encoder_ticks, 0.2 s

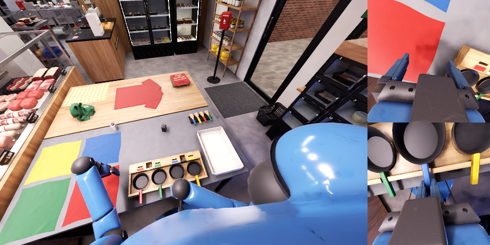R joints -51 -23 131 -11 -101 57, 255 -65 55, 21 -3 -98, -15 -99 0, 13. L joints 13 4 112 1 -111 -12, 454 297 87, 9 0 -100, 0 -100 0, 94. Torso joints 699. Base. Camera 102 -28 820, 60 -23 -77, -36 -93 0
1471,1781,3533,1928,901,2692,13,2194,2092,3324,2060,784,1908,94,699,0,0,2048

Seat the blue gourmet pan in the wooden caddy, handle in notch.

1467,1777,3525,1927,914,2698,0,2194,2092,3324,2060,784,1908,94,699,0,0,2048
